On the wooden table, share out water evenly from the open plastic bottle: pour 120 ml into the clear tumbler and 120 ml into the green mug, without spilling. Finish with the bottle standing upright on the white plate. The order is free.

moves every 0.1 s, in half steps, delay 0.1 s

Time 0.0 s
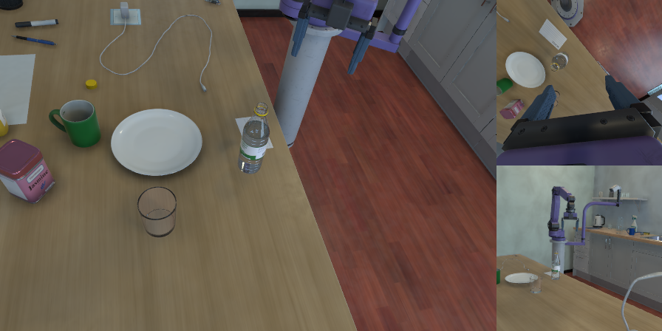C551 R546593387500600500595500469094e544520452

hold
R505506494499502497500
R513518482494506493500
R520532470490512489500
R529542458484516482500
R533546451478516479500
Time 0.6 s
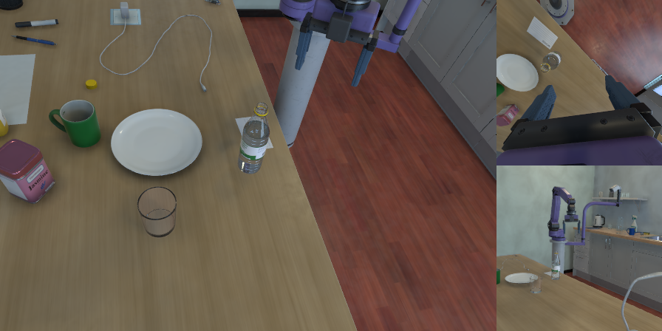C551 R550599382506600494592492463094e544521450

R533546451477516479500
R532540453471512481500
R528536456468510484500
R522530461467510490500
R517526466466510493500
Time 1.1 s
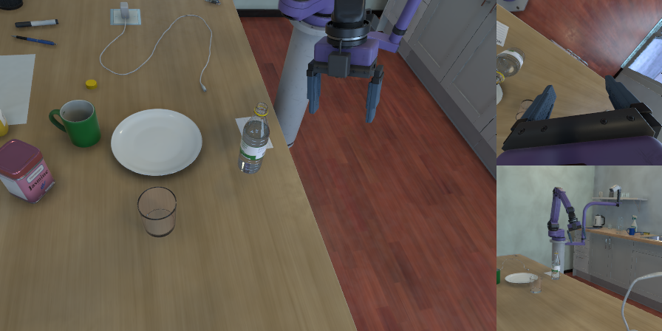C551 R558610369522592468584465457094e543522445

R513526471465512500500
R509526475469516506500
R504522482475516511500
R500516489483514514500
R500512491489512515500
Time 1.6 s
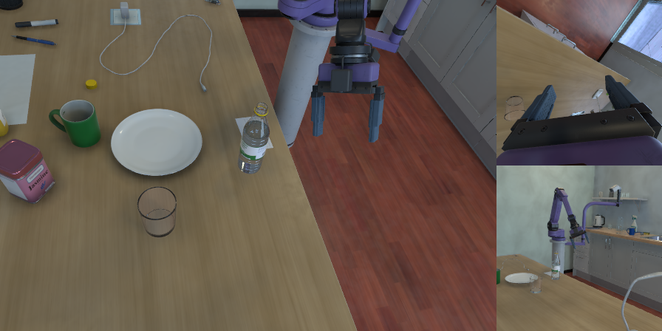C551 R561617362512580442580457458094e546523443

R501512492490510517500
R500512496490508522500
R497512497490508526500
R496514498491512529500
R495520502492514532500
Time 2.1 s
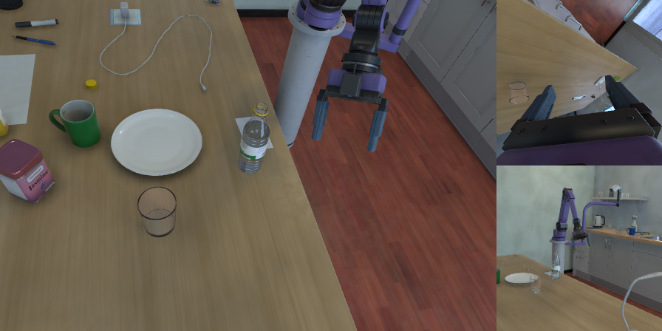C551 R560620361490574434583470454094e561522437

R492524508497518531500
R492528512500522529500
R491532520501526527500
R489536530503528523500
R487540540504530519500
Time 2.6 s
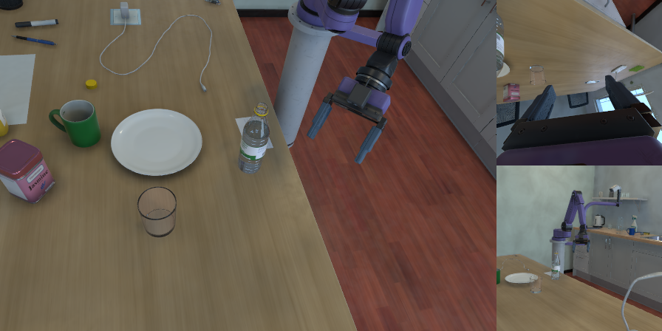C551 R558628364458566438578492438094e576527426

R484542545503532517500
R483540549503532517500
R481538553502532516500
R481538557499532517500
R479540561499532517500
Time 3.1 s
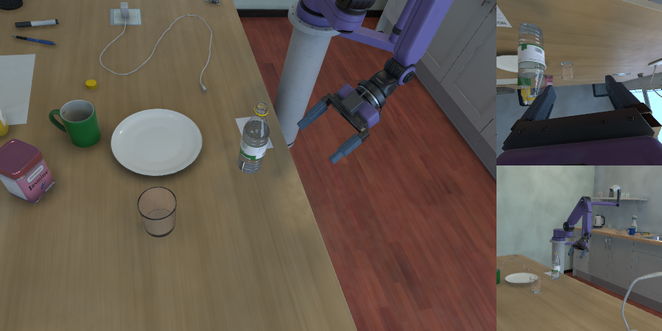C551 R553639378431558457556505417094e589537412

R477542566496530518500
R476542568491528520500
R480538565487522518500
R483534558484514517500
R488526543485508513500
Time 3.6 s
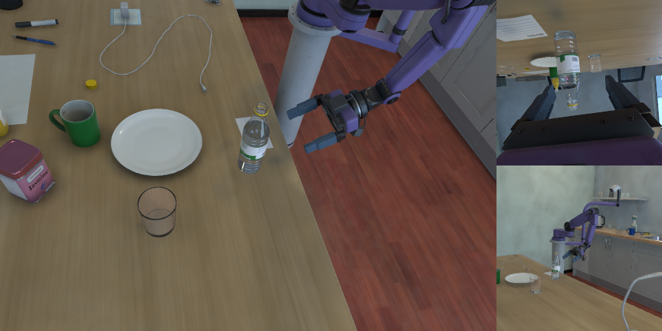C551 R547650396413541472533505406094e601558399

R490516526490506509500
R494508513494502504500
hold
hold
hold
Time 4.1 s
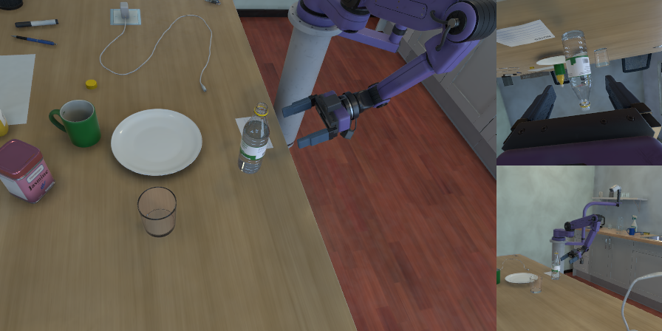C551 R546653401410534472530500405094e606570395

R484512497
R466524492500502500500
R446532483
R433538479
R425538477
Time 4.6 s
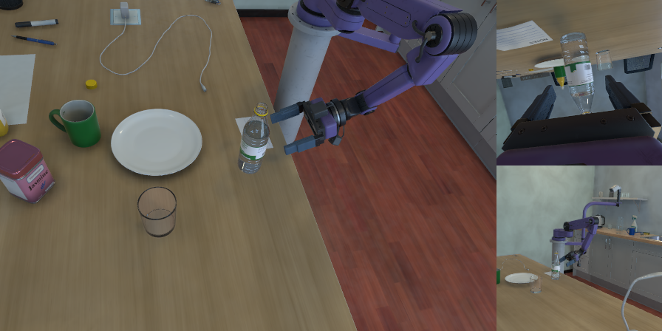C551 R537658398410534473529500404094e598575391

R425532477
R433526479
R445520482500500500497
R459512488
R473508492
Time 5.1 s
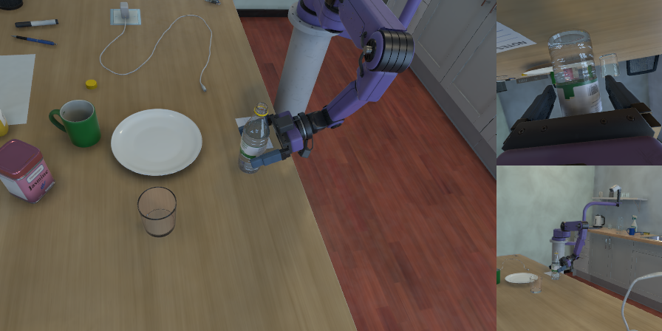C551 R518666393410534473529500404094e572583384

R486504496
hold
R500500500500500500497
hold
R500500500500500500497
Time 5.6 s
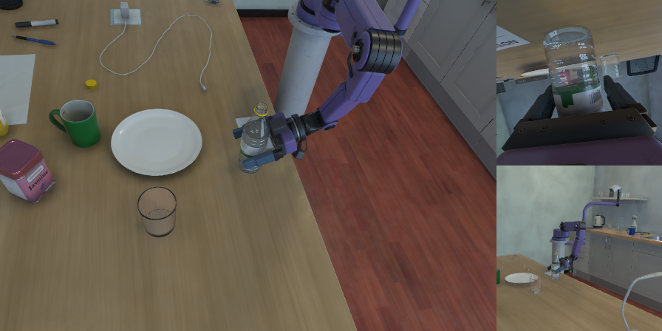C551 R516667392410534473529500404088e567584384

hold
R500500500500500500497
hold
R500500500500500500497
hold
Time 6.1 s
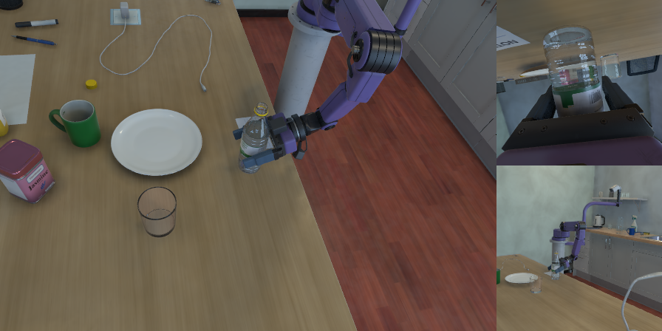C551 R516667392410534473529500404079e567584384

R500500500500500500497
hold
R500500500500500500497
hold
R500500500500500500497
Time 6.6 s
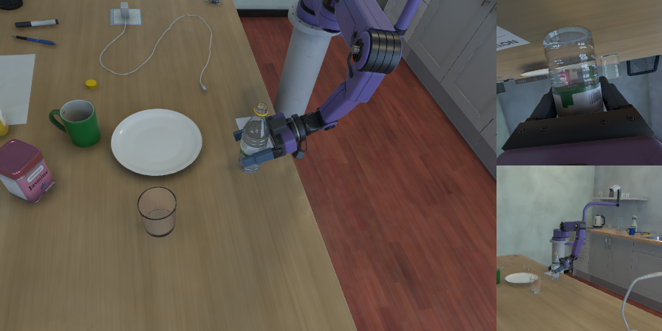C551 R516667392410534473529500404073e567584384

hold
R500500500500500500497
hold
R500500500500500500497
hold
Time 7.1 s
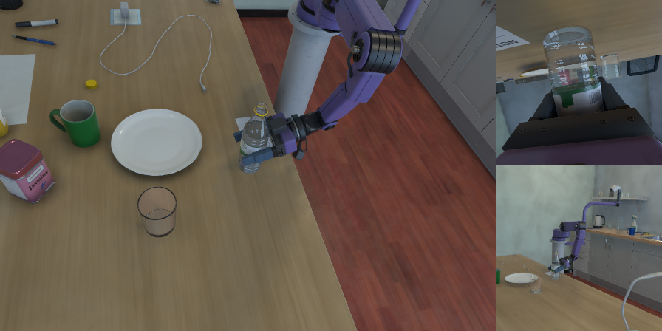C551 R516667392410534473529500404066e567584384

R500500500500500500497
hold
R500500500500500500497
hold
R500500500500500500497
hold
R500500500500500500497
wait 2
R498488495500498500500
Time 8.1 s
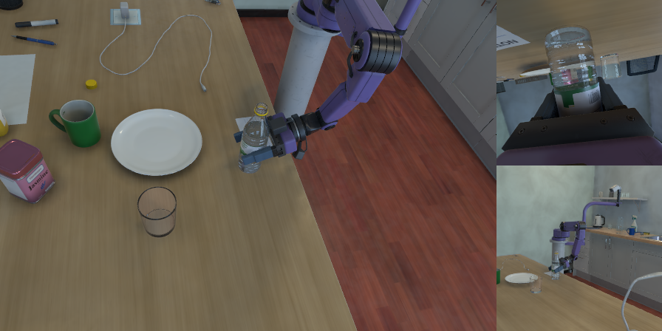C551 R516667392410534473529500404062e567584384

R497476488499498497500
R491464470495496496500
R485458450492492494500
R477462429484488491500
R473470413478484486500
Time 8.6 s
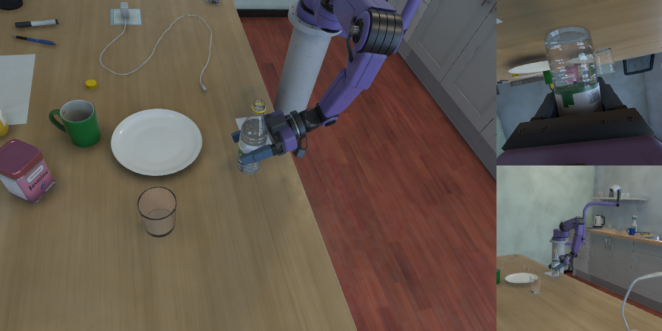C551 R514660385412536468532496406062e563574386

R474480412477480483500
R476490415476480481500
R478498420475482478500
R481500426476482476500
R482502428476482476500
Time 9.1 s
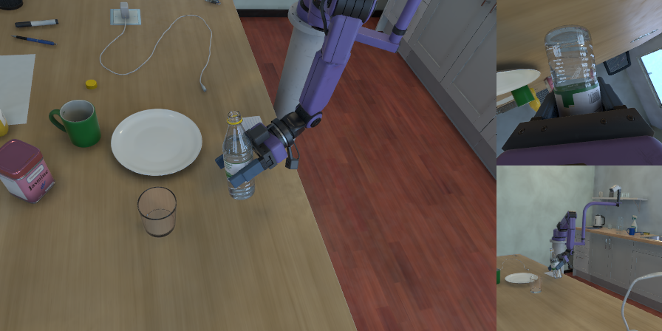C551 R507656362426540447544470416062e549565390

R482502428476484474500
R483504431477486472500
R483506431477486472500
R484510434477488472500
R483512435478490471500
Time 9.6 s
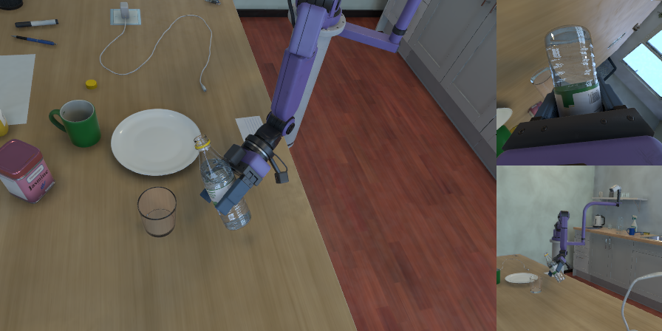C551 R502657343445542428545442432062e536566393

R485516436478490471500
R485522441480492471500
R487524450485496476500
R489522460487498479500
R494518469489498484500
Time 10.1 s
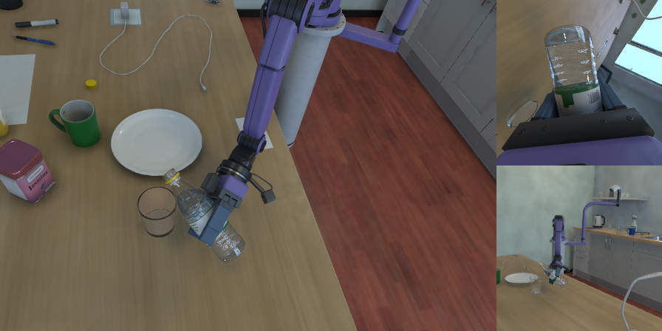C551 R497662326461540417531421448063e527575393

R494514480491500490500
R498508490496500494500
hold
hold
R505496498496500494500
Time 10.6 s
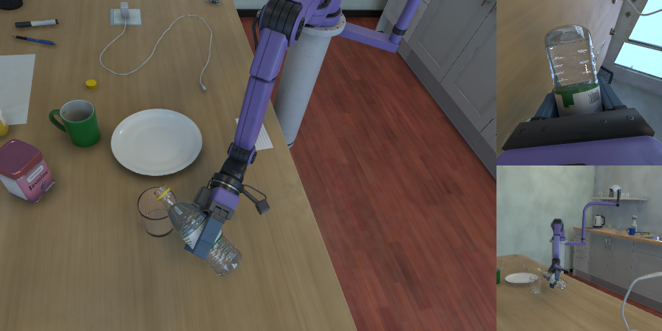C551 R496666322465538414525416452063e525581393

R509496495492500488500
R509494495489500484500
R507492494487500481500
R507492494486500478500
R507492494487500479500
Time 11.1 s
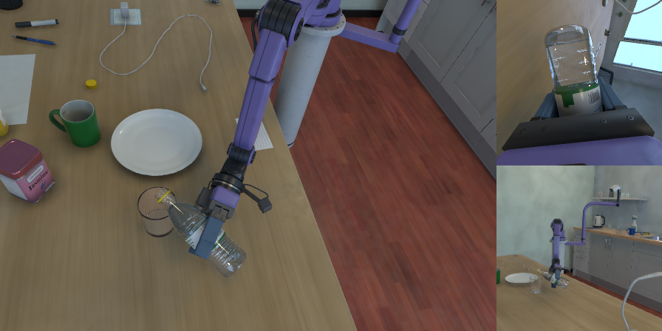C551 R498664320469535412515410459063e524581393

R506490496489500484500
R505490498492500488500
R503492499495498491500
R500492500496500494500
hold
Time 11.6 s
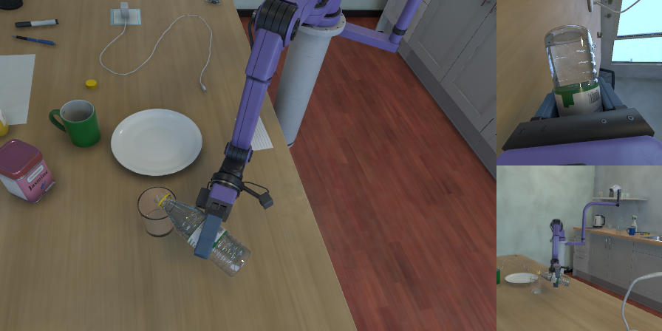C551 R499662319474531408502405468063e523582393

hold
R500498500
hold
R500498500498500499500
hold
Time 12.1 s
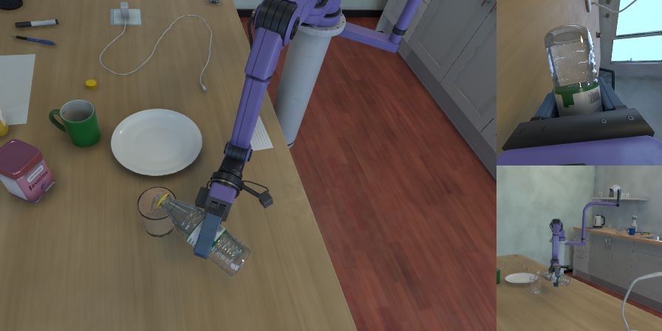C551 R499662319474530408500405469063e523581393

R500498500
R500496500501500498500
R500496500499500497500
hold
hold
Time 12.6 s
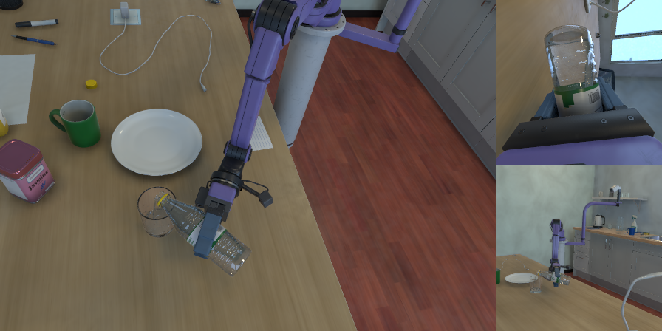C551 R499661319474530408499405470063e522581393

R500496500499500497500
hold
R502496501
R502496501499500497500
hold
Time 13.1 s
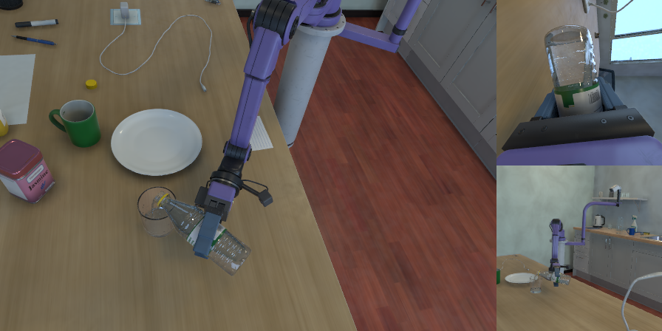C551 R499661319475529408498405470063e522581394

R500496500499500497500
hold
R500496500498500499500
R500496500499500497500
R500496500499500497500
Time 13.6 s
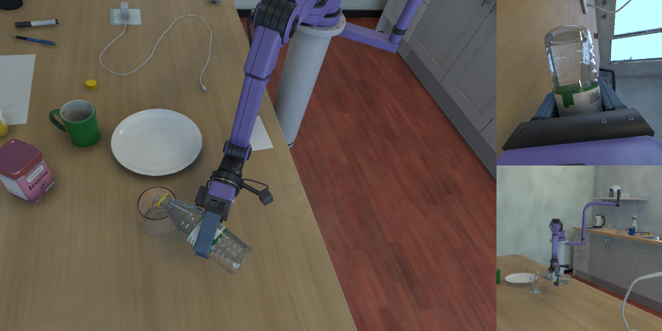C551 R499660319476529407496404471063e522581394

hold
R500498500498500499500
R500498500499500497500
R500496500499500497500
hold
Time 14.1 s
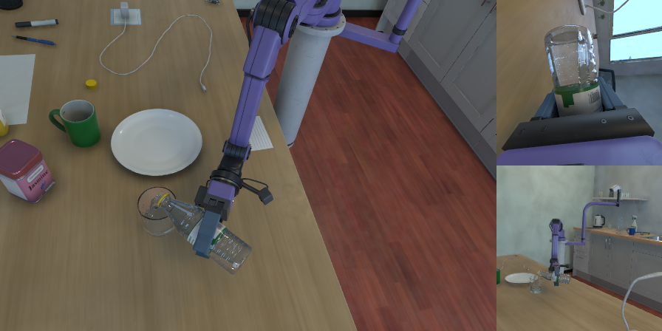C551 R499660319476528407494404473063e522581394

R500498500498500499500
R500498500
hold
R500498500499500497500
R500498500
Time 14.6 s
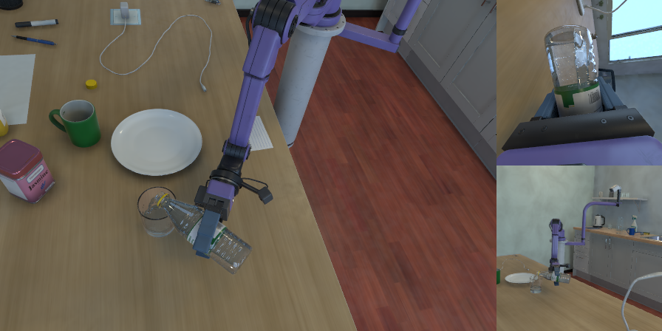C551 R499660319476527407493404474062e522581394

hold
R500496500
hold
R500498500499500497500
hold
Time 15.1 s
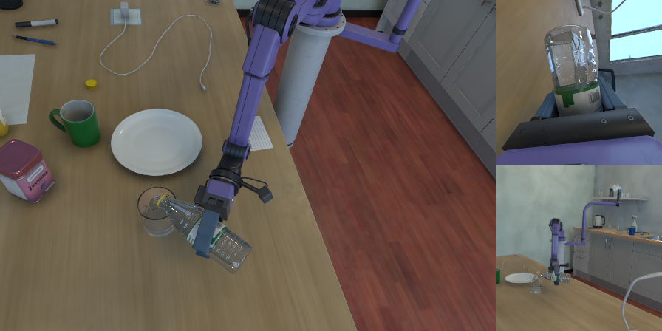C551 R499659319477527407492404474062e522580394

R500498500
hold
hold
hold
hold
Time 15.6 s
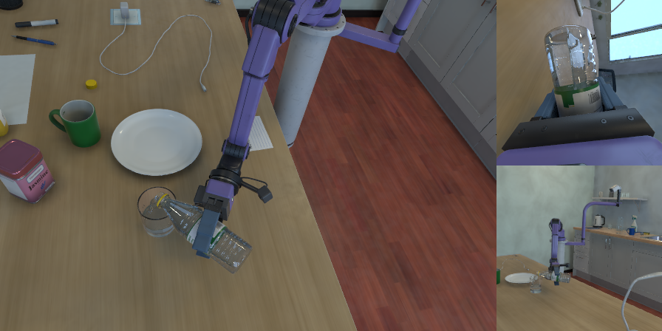C551 R499659319477527406491404475062e522581394

hold
hold
hold
hold
hold
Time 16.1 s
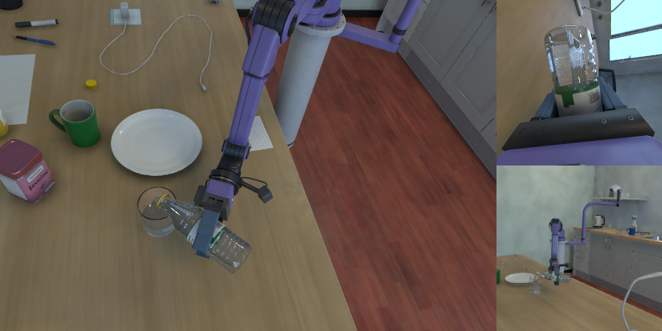C551 R499659319477527406491404475062e522581394

hold
hold
hold
R502498501
hold
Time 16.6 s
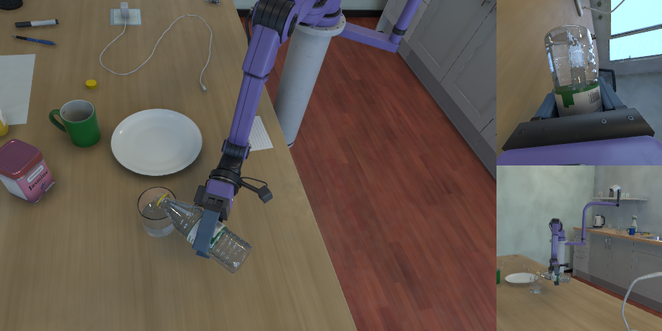C551 R499659319477527406491404475062e522581394

R499508502505500509500
R497518503512500518500
R495522502516500523500
R491518505517500525500
R484488511516500523500
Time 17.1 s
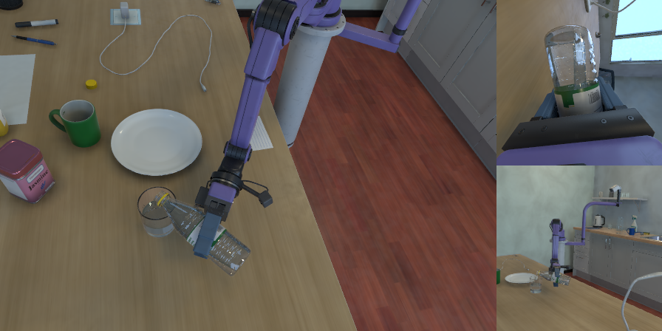C551 R499662319474531409502405467062e523581393

R476452514512500516500
R463426519511504516500
R450420528512508518500
R440426537512510516500
R432438544511510514500
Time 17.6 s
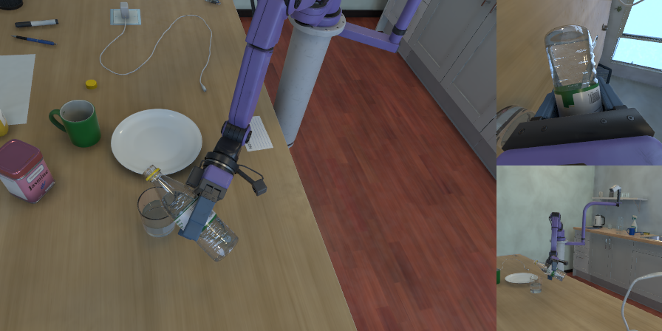C551 R490649324465537414519413455062e522567398

R424450554508512512500
R419462558507514510500
R416476561505516504500
R418486562503516503500
R419496565502516501500
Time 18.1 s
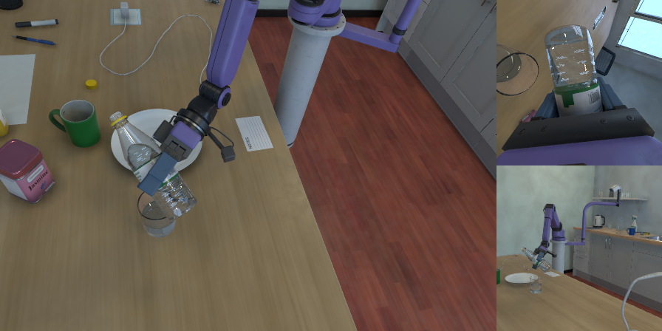C551 R469637339451539422521419446062e514555409

R419504565498514499500
R419516565495514496500
R424528563494514495500
R430542559492514494500
R436554555491512491500
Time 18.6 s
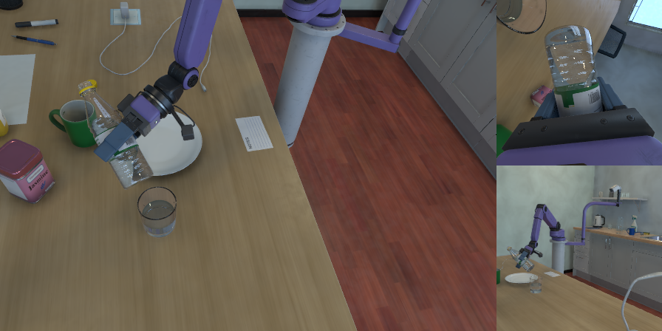C551 R447640357441539429512418445062e500557418

R446562548489510491500
R455566543488508492500
R466560533490504493500
R473550527492502494500
R481536518494500495500
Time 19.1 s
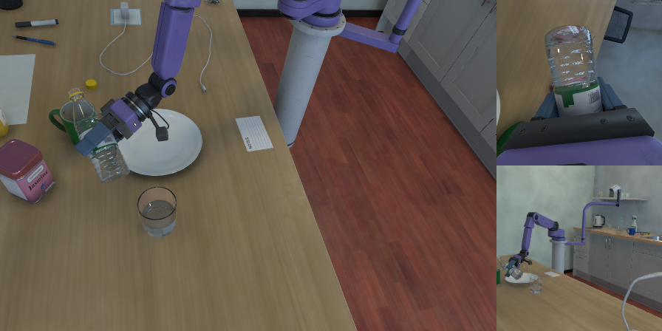C551 R432657369438536431502412453062e486573423

R485522513
R495510506499500497500
hold
hold
R500500500
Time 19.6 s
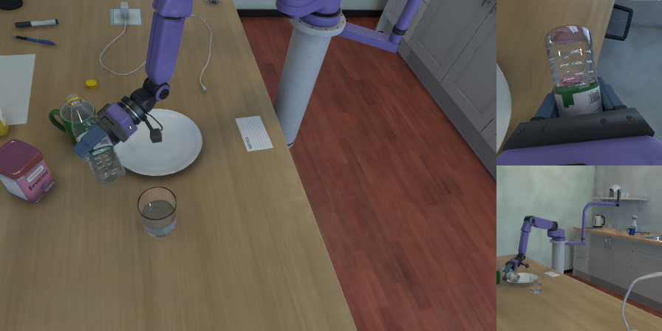C551 R429663372439535429499410456062e482579425

hold
R501496498495500496500
R504494495488500492500
R505492494483500488500
R505492494482500487500
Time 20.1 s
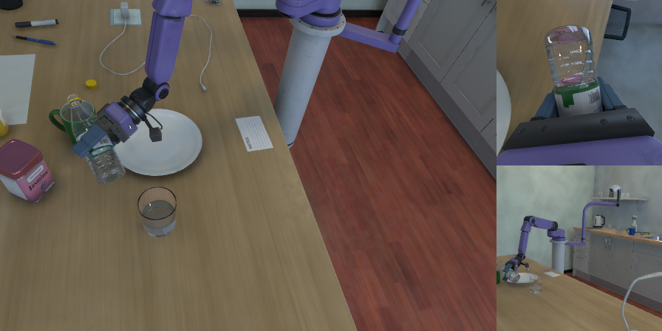C551 R430662372440534428497409459062e482579426

R502490495480500487500
R502490495480500487500
R501490498483500488500
R503490499489500491500
R500490500494500495500
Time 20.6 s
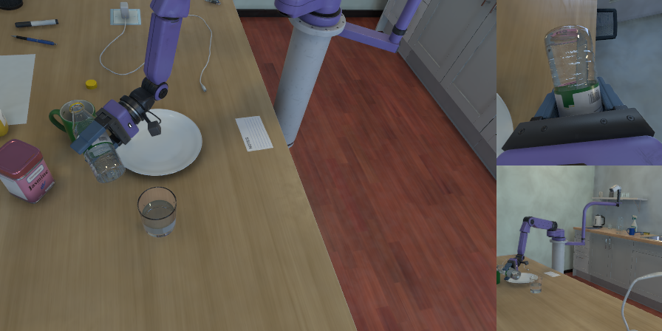C551 R430660370444528423485404476062e481580427

R500494500496500498500
R500498500498500499500
hold
R500498500
R500498500498500499500
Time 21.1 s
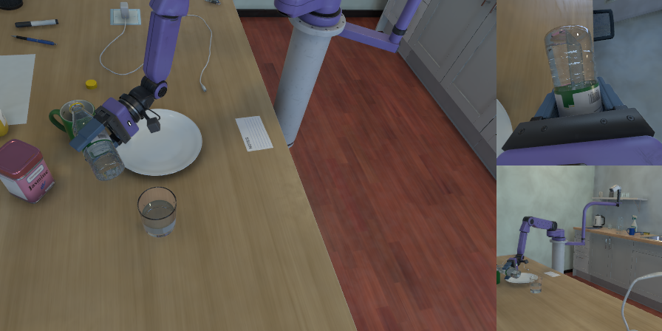C551 R430659370444527421483404479062e481580428

hold
hold
hold
R500498500
hold
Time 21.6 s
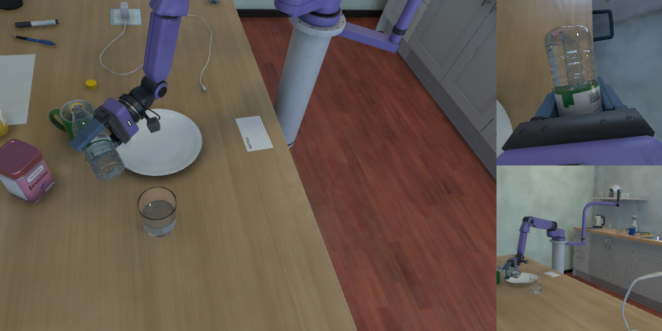C551 R430659370444526421482404480062e480580428

R500498500498500499500
hold
R500496500
R500496500499500497500
hold
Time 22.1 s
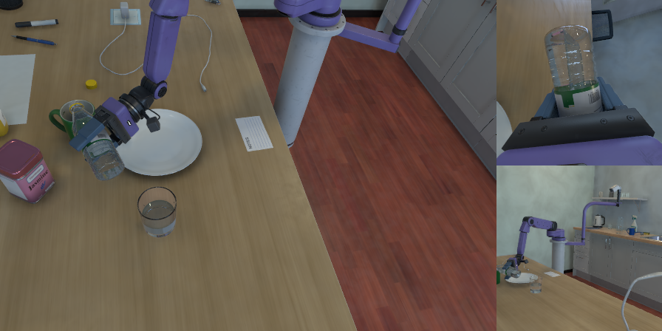C551 R430658370444526421482403481062e480580428

R502498501498500499500
hold
R500498500498500499500
hold
R499496502498500499500
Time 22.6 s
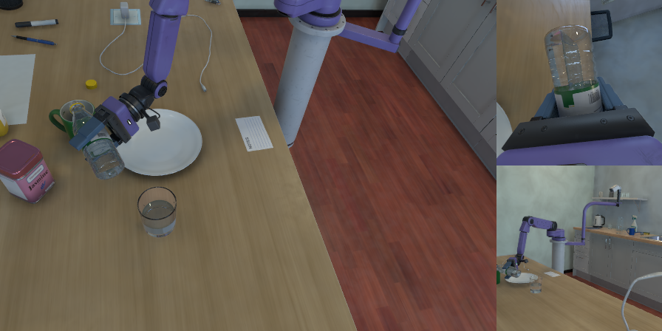C551 R431658370445525421481403483062e480580428

R499496502499500497500
R500496500499500497500
R500498500498500499500
R500498500498500499500
hold
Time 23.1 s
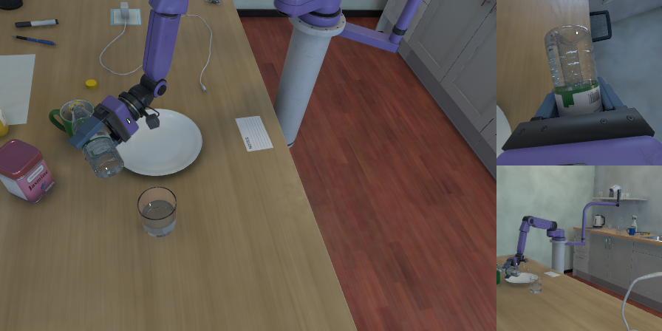C551 R431657370445525420479403484062e480579428

R500498500498500499500
R500498500
hold
R500496500498500499500
hold
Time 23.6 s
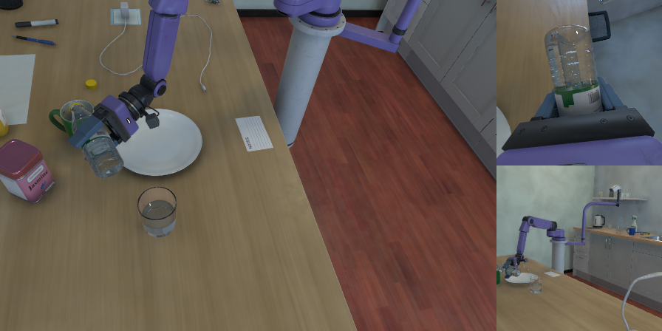C551 R431657370445524420479403485062e480579428

R500498500499500497500
hold
R500498500
R500498500498500499500
hold
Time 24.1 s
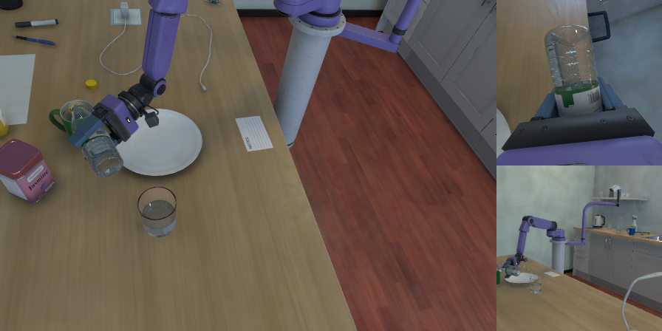C551 R430657370446524420478404486062e480579428

R500498500
R500496500498500499500
hold
hold
hold
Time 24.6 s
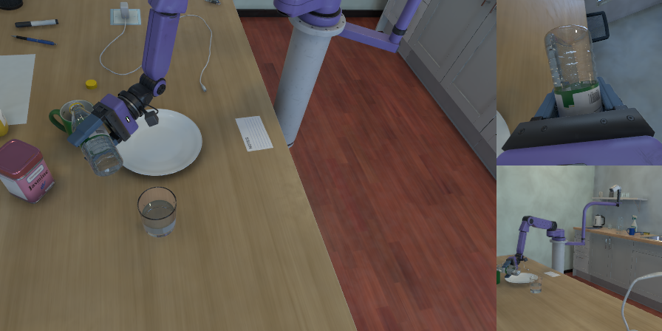C551 R430656370446523419477404488062e480579429

hold
hold
hold
hold
hold
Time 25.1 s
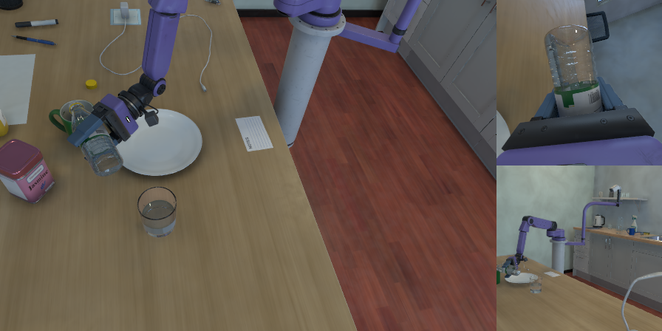C551 R430656370446523419477403488062e480579429

hold
hold
hold
hold
R502498501498500499500
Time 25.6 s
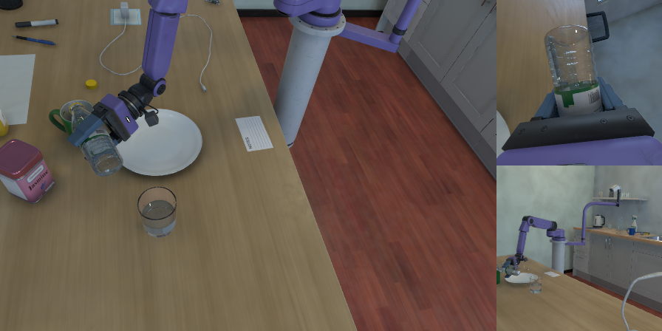C551 R430656370446523419477403488062e480579429

hold
hold
hold
hold
R500510500508500506500
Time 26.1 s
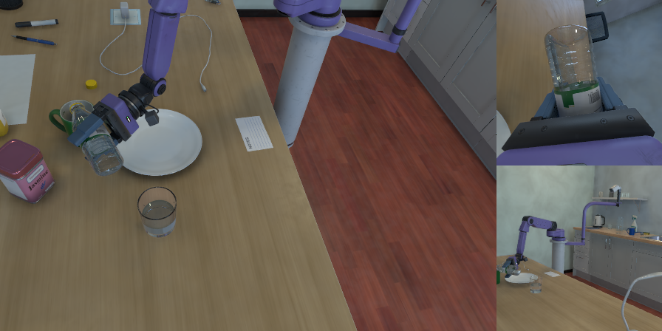C551 R431656370446523419476403489062e480579429

R499520502518500513500
R499524502526500516500
R498522504527500518500
R501510507525500518500
R506496511522500514500
